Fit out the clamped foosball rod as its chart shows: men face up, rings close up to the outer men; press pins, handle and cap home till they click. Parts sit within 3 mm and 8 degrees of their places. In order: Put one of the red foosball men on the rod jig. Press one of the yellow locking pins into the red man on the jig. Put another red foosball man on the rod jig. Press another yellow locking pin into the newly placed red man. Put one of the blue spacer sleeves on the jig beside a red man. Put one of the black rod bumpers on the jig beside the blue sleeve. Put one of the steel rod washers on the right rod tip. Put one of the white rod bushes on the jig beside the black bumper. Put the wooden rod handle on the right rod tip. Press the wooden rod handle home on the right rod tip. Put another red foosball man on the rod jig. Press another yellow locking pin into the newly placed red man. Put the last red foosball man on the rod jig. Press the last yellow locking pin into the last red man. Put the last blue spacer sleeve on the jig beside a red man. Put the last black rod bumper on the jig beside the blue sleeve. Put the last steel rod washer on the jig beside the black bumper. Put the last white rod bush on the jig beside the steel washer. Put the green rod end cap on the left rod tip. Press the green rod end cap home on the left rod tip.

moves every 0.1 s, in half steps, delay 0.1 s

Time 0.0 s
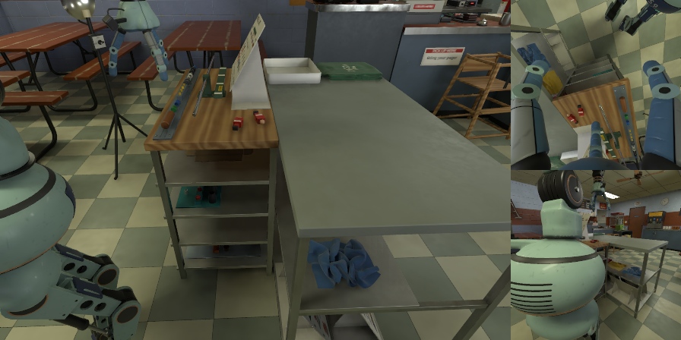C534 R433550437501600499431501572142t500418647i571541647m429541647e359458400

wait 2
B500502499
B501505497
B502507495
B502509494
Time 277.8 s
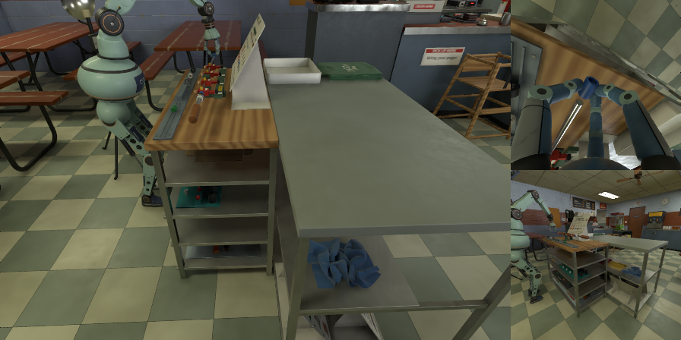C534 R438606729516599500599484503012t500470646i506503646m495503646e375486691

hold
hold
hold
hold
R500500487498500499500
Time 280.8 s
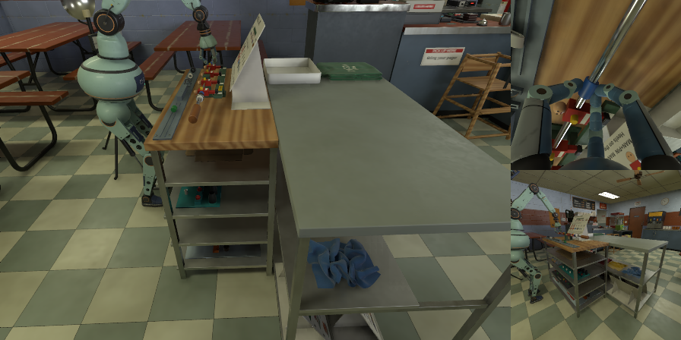C534 R441606673517598506599483503012t500470646i507503646m495503646e374477663

R500500500t500506498i493497496m507496496
Rt500500499i499500500m501500500
Rt500498500i502501500m498501500
Rt500496500i503502500m496502500
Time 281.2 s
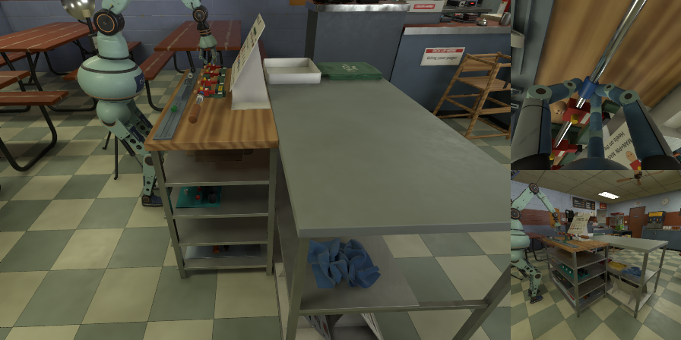C534 R441606673517598506599483503014t500469646i508503647m495503647e374477663

Rt500490501i513508500m486508500
Rt500476500i528516500m467519499
Rt500482500i526516500m470517500
Rt500492500m479512500
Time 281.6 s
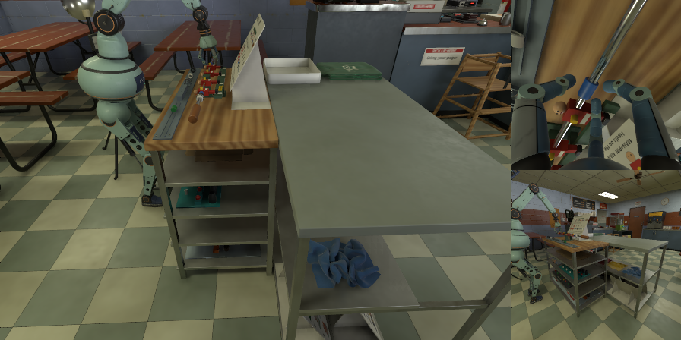C534 R441606673517598506598483503059t500449646i529516647m476517645e374477663

Rt500504500m482507501
Rt500508500m487503500
Rt500507500m490501499
R500500500m491500500
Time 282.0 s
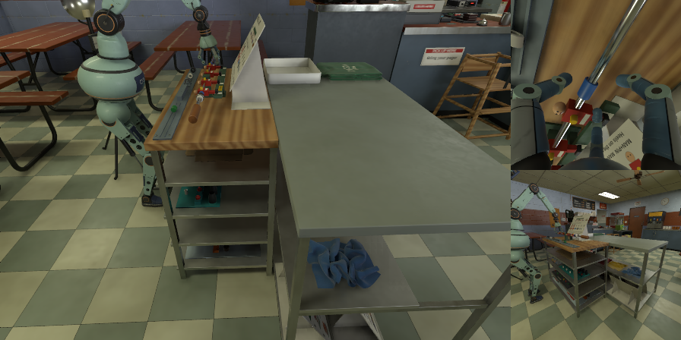C534 R441606673517598506598483503071t500455646i537521646m463524646e374477663

hold
Rt500501500m492499501
Rm493498501
R499496497
R499490497m493498501
R499480497
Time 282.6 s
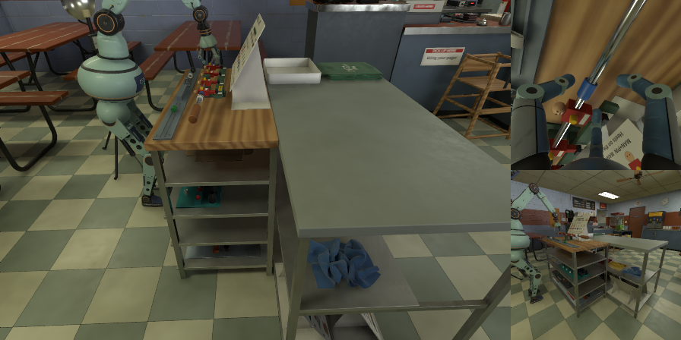C534 R441605673517598506598483504071t500457647i537521646m462523646e374477663

R501466498m494497500
R501450498
R485460514501500504500t500495500i505503500m498502500
R461492539497500514500m501503500
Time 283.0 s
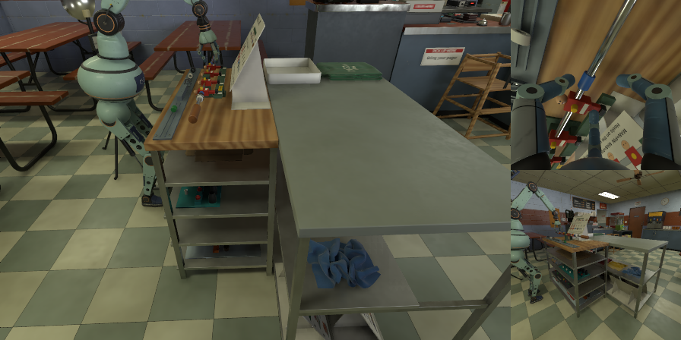C534 R441598673517598506598483503073t500457647i537521646m456521647e370474663

R446518557495500519500m502503500
R441530564496500522500
R437536564498498525500
R437540562497498526500
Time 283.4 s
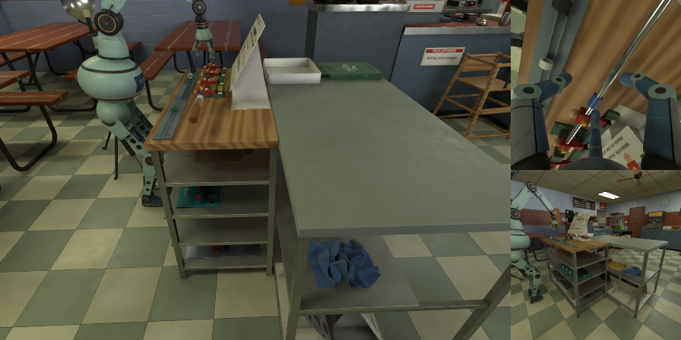C534 R428601685502600503600498503080t500452647i541524646m457524647e370475670

R440542559496500524500
R447544553496500522500
R456538546498498518500
R469528533499498515500
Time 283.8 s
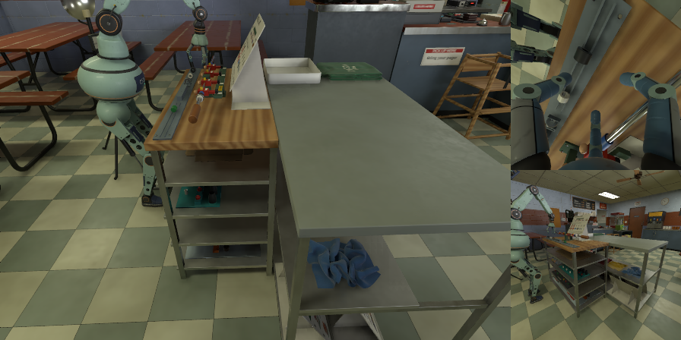C534 R415610698485599499599515504080t500452647i541524646m457524647e375480678

R481518519
R491508507
hold
R500500500499500502500
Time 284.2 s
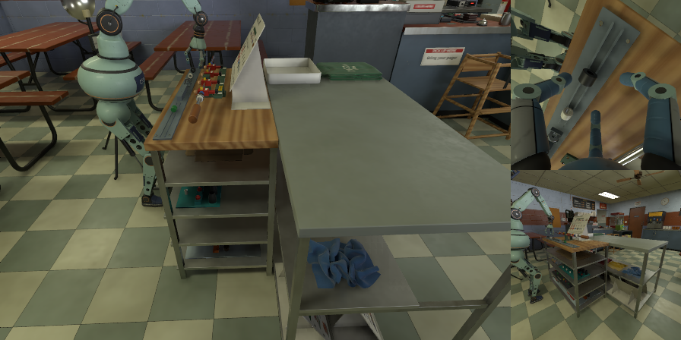C534 R411614701481598499598519504080t500452647i541524646m457524647e376482680

hold
hold
hold
hold
R500518500
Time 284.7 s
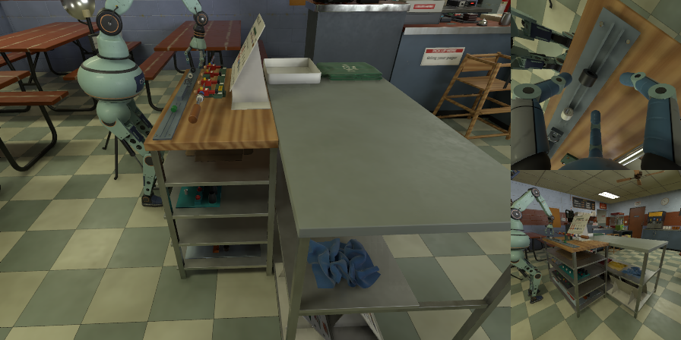C534 R411614701480598499598520504080t500452647i541524646m457524647e376482680

R500538500503498499500
R500540500
R500532500
R500518500
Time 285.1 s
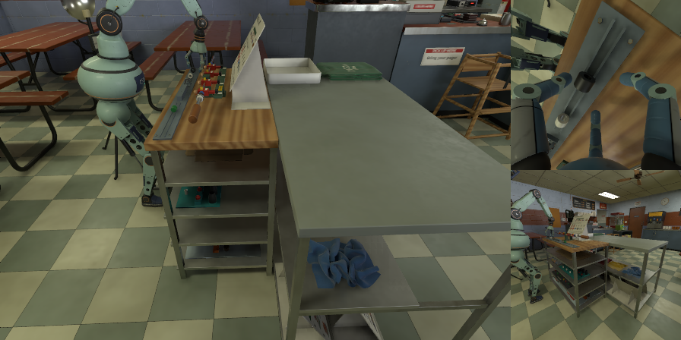C534 R411621701480598499598520505080t500452647i541524646m457524647e381487681

hold
hold
Rt500505500i496498500m505498500
hold
Rt500505500i496497500
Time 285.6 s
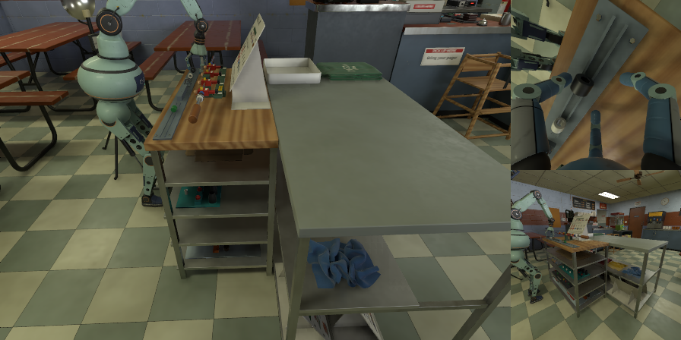C534 R411622701480598500598520505077t500454647i540523646m459523647e381487681

Rt500499500i496497500m504497500
Rt500499500i496498500m504497500
Ri496498500m504497500
Ri496498500m505498500
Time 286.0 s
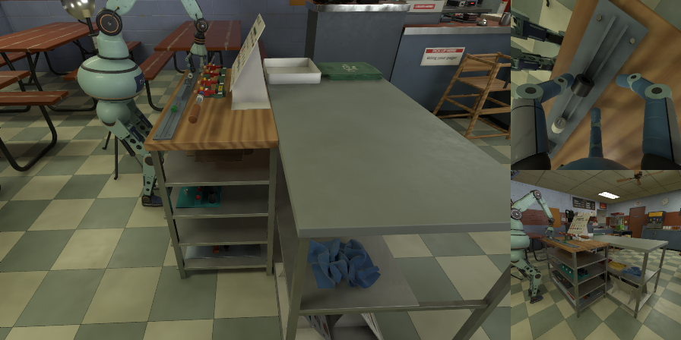C534 R411622701480598500598520505069t500454647i536520646m464520647e381487681

Ri496498500m505498500
Ri496498500m505498500
Ri496498500m505497500
Ri496498500m505497500
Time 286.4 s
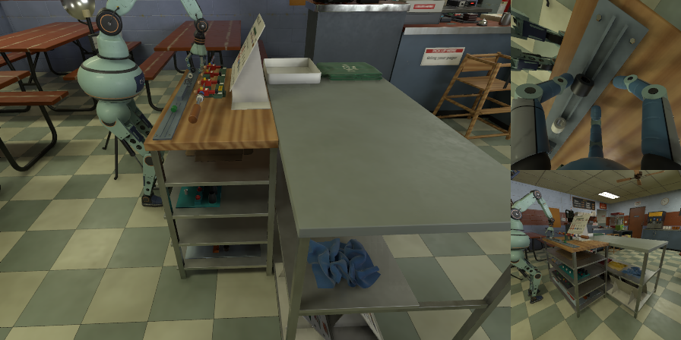C534 R411622701480598500598520505062t500454647i531518646m469518647e381487681

Ri496498500m505497500
Ri496498500m505497500
Ri496498500m505497500
Ri496498500m505497500
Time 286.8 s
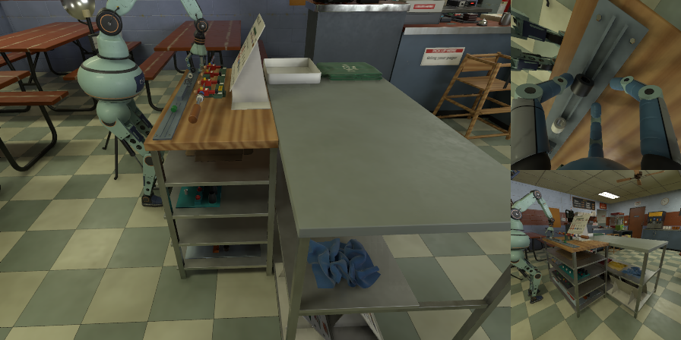C534 R411622701480598500598520505054t500454647i527516646m475515647e381487681

Ri496498500m505497500
Ri496497500m505497500
Ri496497500m505497500
Ri496497500m505497500
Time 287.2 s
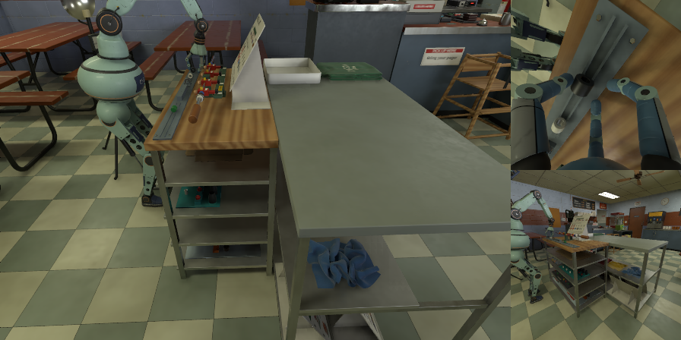C534 R411622701480598500598520505047t500454647i522513646m481511647e381487681

Ri496498500m505497500
Ri496498500m505497500
Ri496498500m505497500
Ri496498500m505497500
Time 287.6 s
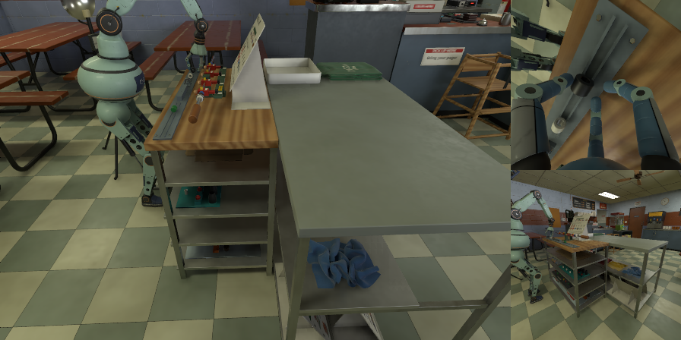C534 R411622701480598500598520505040t500454647i518511646m486509647e381487681

Ri496498500m505497499
Ri496498500m505497499
Ri496497500m505497500
Ri496497500m504497500
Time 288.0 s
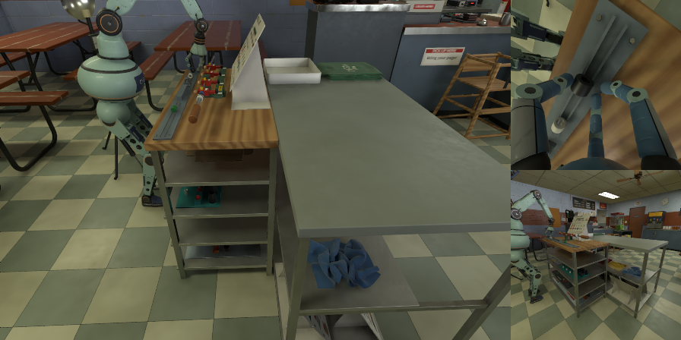C534 R411622701480598500598520505031t500454647i514508647m492505646e381487681

Ri496497500m504497500
Ri496498500
Ri495498500
Ri495497500
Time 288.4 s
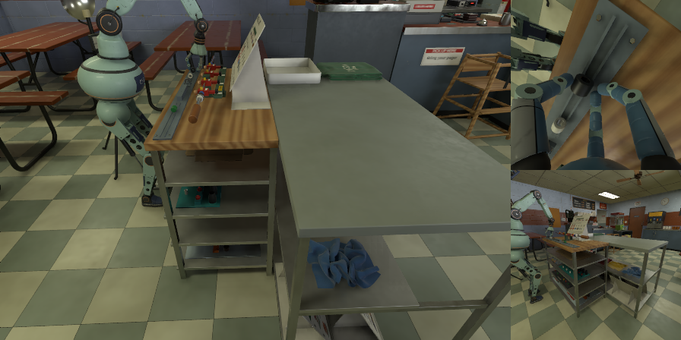C534 R411622701480598500598520505025t500454647i510505647m496502647e381487681

Ri495497500
Rt500502500i496498498m504499498
Rt500507499i492496495m509496495
Rt500511498i487493491m515493491
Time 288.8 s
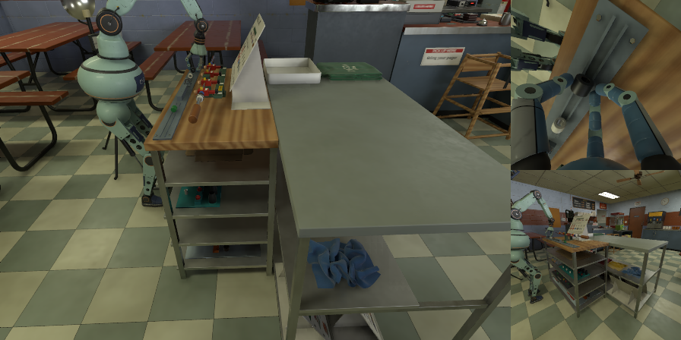C534 R411622701480598500598520505023t500455647i507504648m495501647e381487681

Rt500512498i486493490m516493490
Rt500511498i485493491m516493490
hold
R500502500m516493490
R498502499
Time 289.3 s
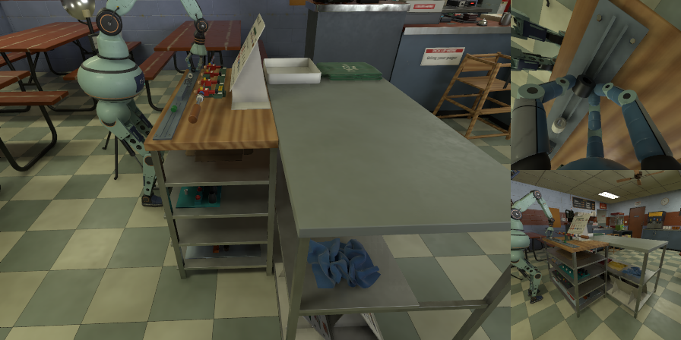C534 R411622701480598500598520505019t500459646i507501646m496499646e381487681

R494500500
hold
Rt500511498i484494491m516493490
hold
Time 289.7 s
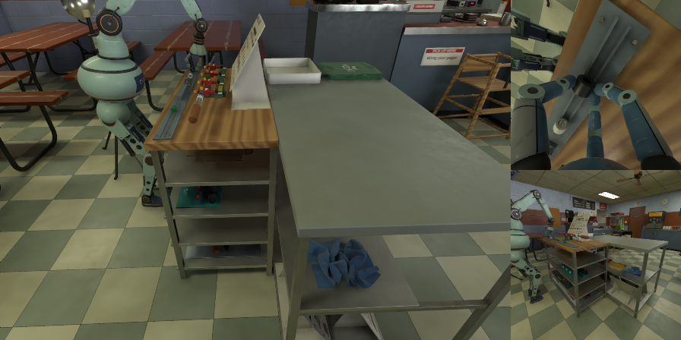C534 R410622701480598500598520505018t500459646i507501646m497499646e381487681

hold
R501476503t500510498
R506452508499500497500
R521446531500500489500
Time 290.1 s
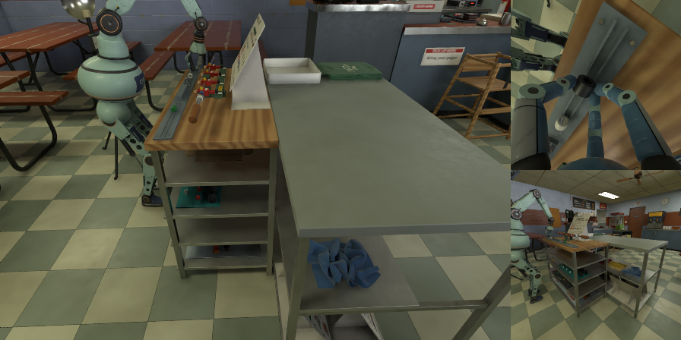C534 R411618702481598500598519505018t500460646i507501647m496500647e379485681

R535448555502502484500
R543450571502502482500
R546452572501500479500
R552458570502502477500
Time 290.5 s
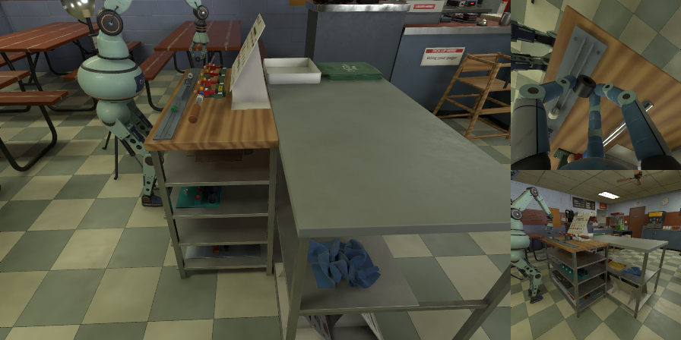C534 R420606716495600500600505505018t500460646i507501647m496500647e372480684

R557466565504502478500
R565490549504502478500
R571512534502500477500
R558520517502500482500
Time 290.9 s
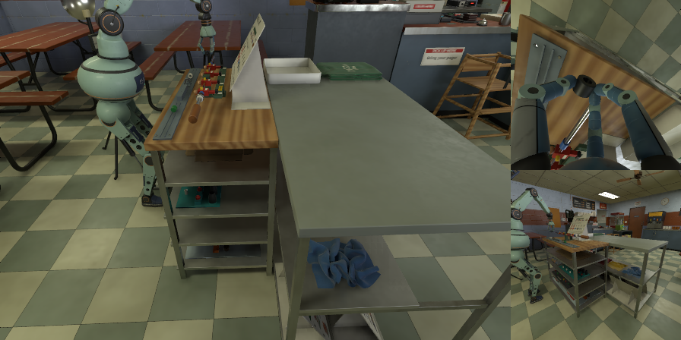C534 R435603728512599502599488504018t500460646i507501647m496500647e373483689

R538520505502500488500
R520512499
R505504498501500496500
hold
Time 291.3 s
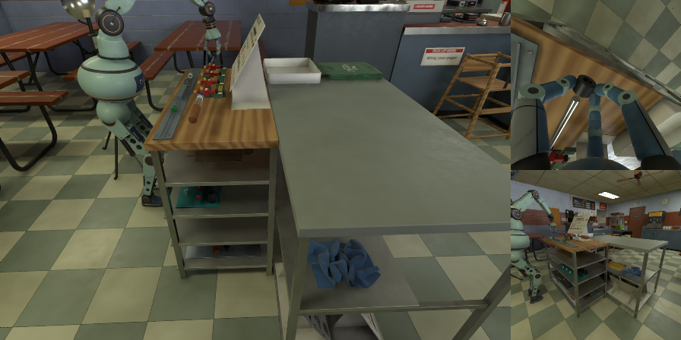C534 R440605728517598503598483503018t500460646i507501647m496500647e376485690

hold
hold
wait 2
R500502489
R499502478
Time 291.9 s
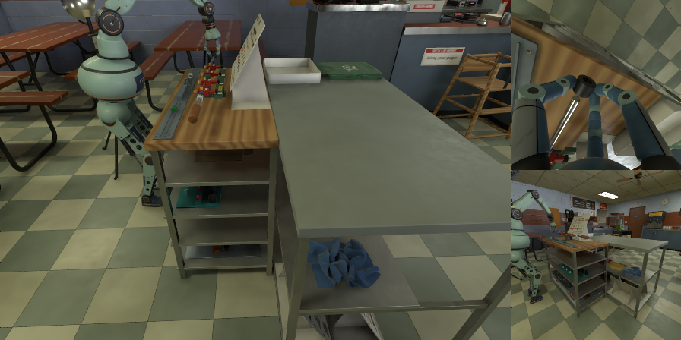C534 R440605728517598503598482503018t500460646i507501647m496500647e375485689

R500500477
R500500481
R501502485
R500500487
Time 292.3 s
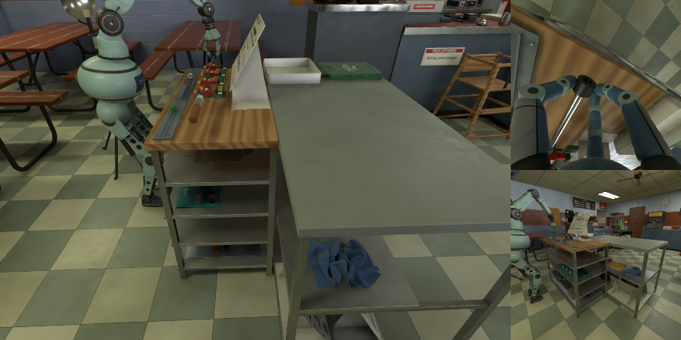C534 R440606724517598503598482503018t500460646i507501647m496500647e375484687

R501500492
hold
hold
R502500475502500501500
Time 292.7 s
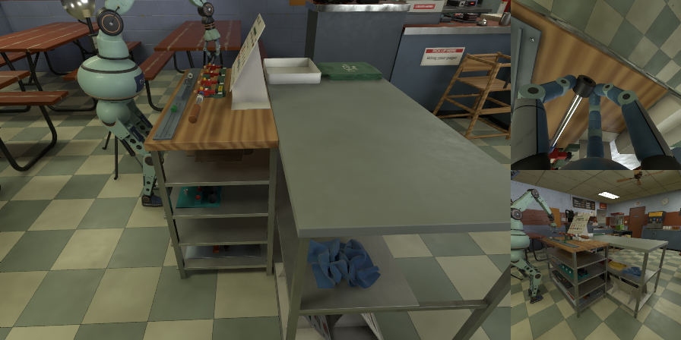C534 R440605722517598503598483503018t500459646i507501647m497500647e375484686

R504500448506498500500
R505502427511498500500
R505502415513498500500
R505500408511500500500
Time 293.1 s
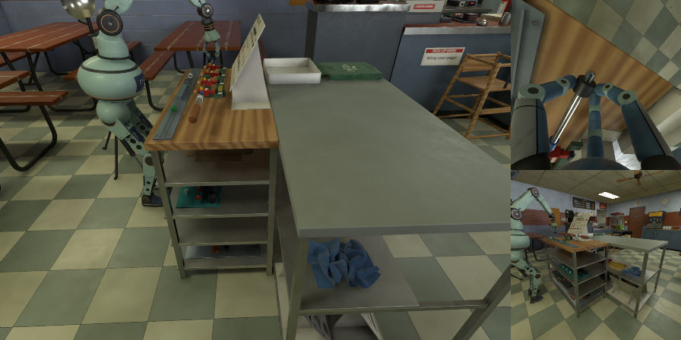C534 R441606710517598509598483503018t500459646i507501647m497500647e375480677

R505502410508500501500
R504502412
R506502419
R504500436
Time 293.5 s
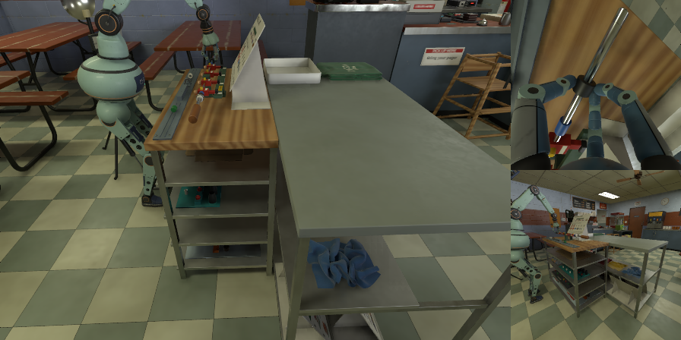C534 R442606690516598514599483503018t500459646i507501647m497500647e375478668

R503500456
R501502479
hold
hold
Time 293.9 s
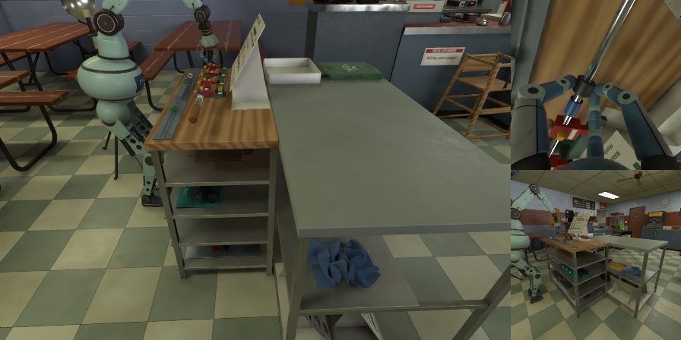C534 R442605682516598514599483503018t500459646i507501647m497500647e375478665

Rt500508499i488495493m513494493
R502500501t500503500i496498498m504498498
Rt500499500i501501500m499501500
Rt500497500i502502500m497502500
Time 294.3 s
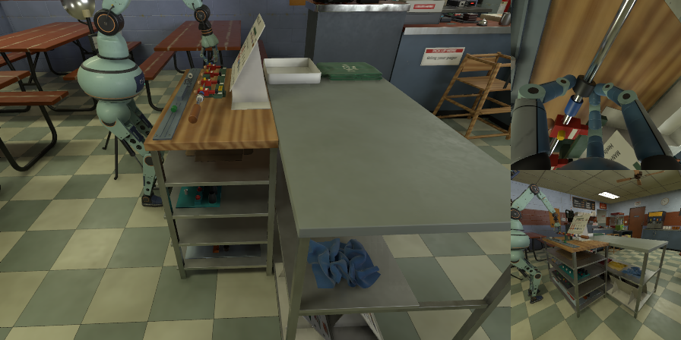C534 R442605682516598514599483503020t500458647i508501647m496500647e375478665

Rt500495499i504502499m495503499
Rt500483499i522514499m477514499
Rt500482500i528518500m468520500
Rt500490500i524516500
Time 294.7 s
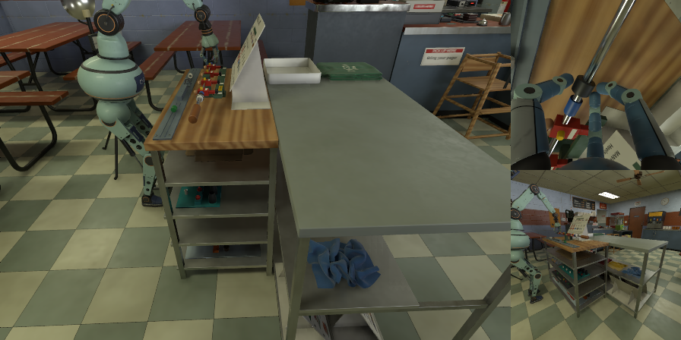C534 R442606682516598514599483503033t500452646i514505647m490504646e375478665

Rt500501501
Rt500508500
Rt500510500
Rt500510500i500501500m500501500
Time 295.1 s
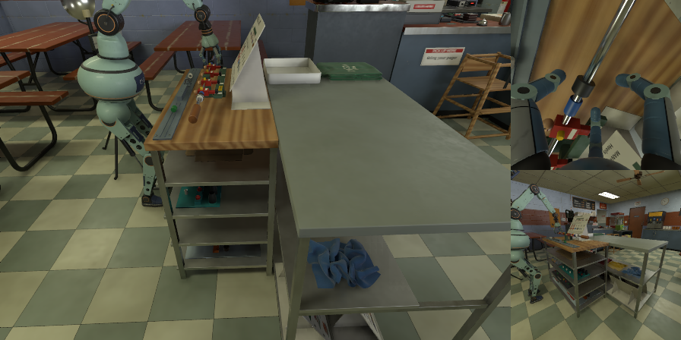C534 R442606682516598514599483503077t500446647i537521647m463521647e375478665

Rt500509500
hold
Rt500504500
hold
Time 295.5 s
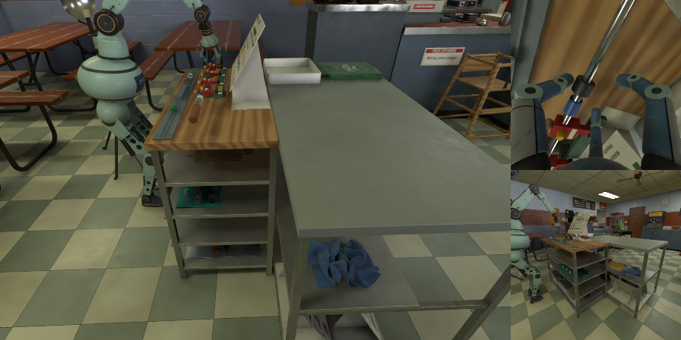C534 R442605683516598514599483503071t500455647i537521647m463522647e375478665

hold
R500498500
R500494500
R500484500
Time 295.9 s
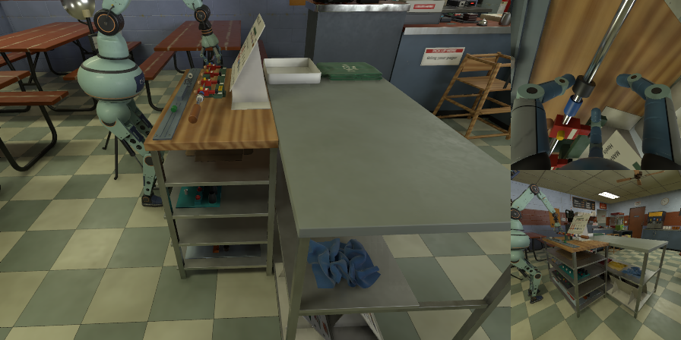C534 R442605683516598514599483503070t500457647i537521647m463522647e375478665

R500474500
R500460500
R496450494t500501500i498499500m502499500
R476466472497500503500i499499500m501499500
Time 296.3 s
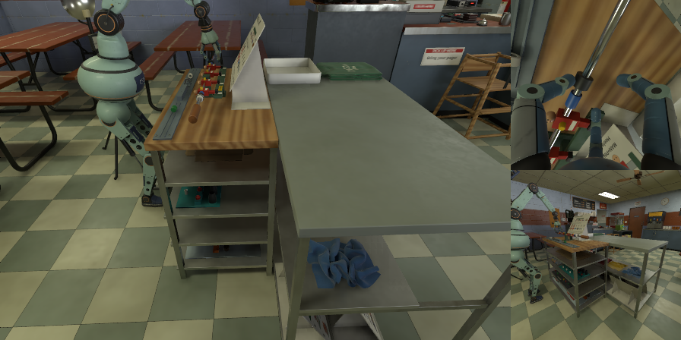C534 R442598682517598514598483503070t500457647i537522647m463522647e370474664

R455492448495500507500
R445506435495500509500
R441510432493500508500
R440518432490500509500
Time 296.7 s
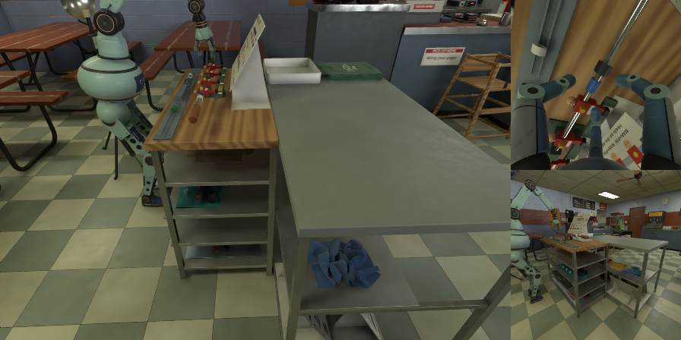C534 R434596673513599511599487503068t500458647i536521647m464521647e365471661

R443528433492500510500
R449536435492500510500
R451542436492500510500
R456546444493500508500
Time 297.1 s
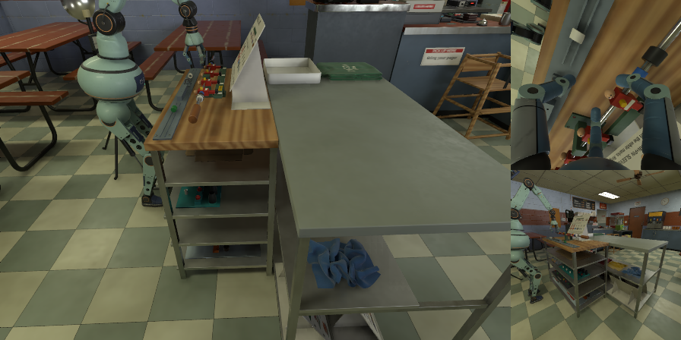C534 R421601658506600506600493504068t500458647i536521647m464521647e364470657

R462548452493500508500
R472540465494500506500
R482528474494500504500
R492514487
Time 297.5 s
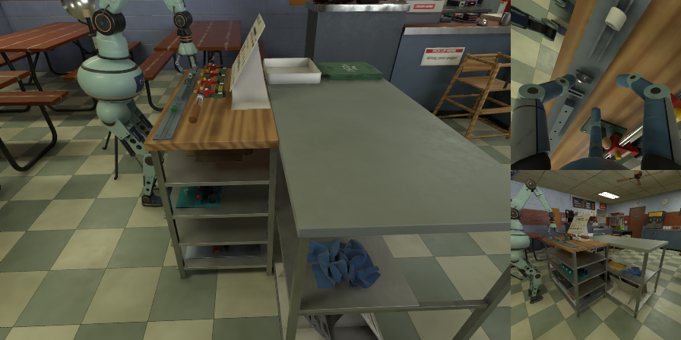C534 R412611647501600501600499504068t500458647i536521647m464521647e368473653

hold
hold
hold
hold
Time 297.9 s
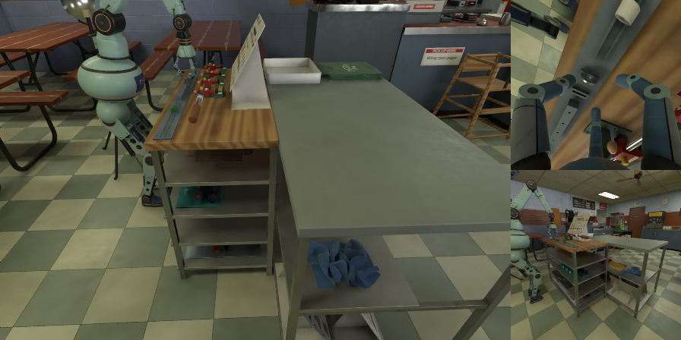C534 R411613645500600500600500504068t500458647i536521647m464521647e370474652

hold
hold
R500518500
R498536499500498500500
R501540498
